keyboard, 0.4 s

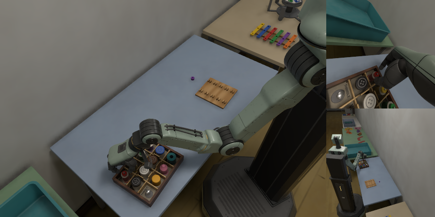R -191 938 461, 0 100 -2, -100 0 -4, 16, tips 19 32 148, 20 82 150, 8 53 78, -13 50 71. Base. Camera 1025, -3 77 64, 100 4 0

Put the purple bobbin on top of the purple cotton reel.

> d29 r17 w53 z5 middle 0 -2 7 ring 0 -1 5
